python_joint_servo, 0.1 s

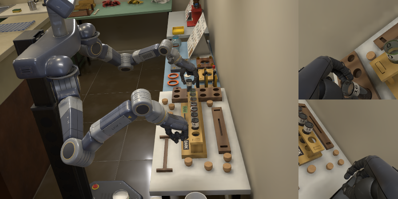R joints 68 64 -51 88 71 -88 -19, 512 -380 217, 0 0 -100, 91 40 0, 0, tips 17 47 121, 21 73 125, 5 33 83, -10 40 66, -21 39 59. L joints 52 53 -64 90 37 -76 20, 579 272 117, 0 0 -100, -100 1 0, 32, tips 15 -23 125, 24 -70 125, 6 -69 126, -10 -40 66, -21 -40 59. Torso joints 592. Base. Camera 553 -1297 929, -11 86 -50, 99 7 -11
right.servo_j([1.181, 1.123, -0.892, 1.539, 1.233, -1.543, -0.329])
right.gripper.move(0.000)
right.move_thumb(0.017, 0.047, 0.121)
right.move_index(0.021, 0.073, 0.125)
right.move_middle(0.005, 0.033, 0.083)
right.move_ring(-0.010, 0.040, 0.066)
right.move_little(-0.021, 0.039, 0.059)
left.servo_j([0.902, 0.933, -1.110, 1.571, 0.653, -1.324, 0.355])
left.gripper.move(0.032)
left.move_thumb(0.015, -0.023, 0.125)
left.move_index(0.024, -0.070, 0.125)
left.move_middle(0.006, -0.069, 0.126)
left.move_ring(-0.010, -0.040, 0.066)
left.move_little(-0.021, -0.040, 0.059)
torso.move(0.592)
base.move(0.000, 0.000, 0.000)

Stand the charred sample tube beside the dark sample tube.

right.move_thumb(0.015, 0.048, 0.121)
right.move_middle(0.005, 0.033, 0.082)
right.move_ring(-0.010, 0.041, 0.066)
left.servo_j([0.907, 0.916, -1.119, 1.564, 0.640, -1.306, 0.349])
left.gripper.move(0.023)
left.move_thumb(0.015, -0.029, 0.125)
left.move_index(0.024, -0.065, 0.125)
left.move_middle(0.006, -0.063, 0.126)
left.move_ring(-0.010, -0.040, 0.065)
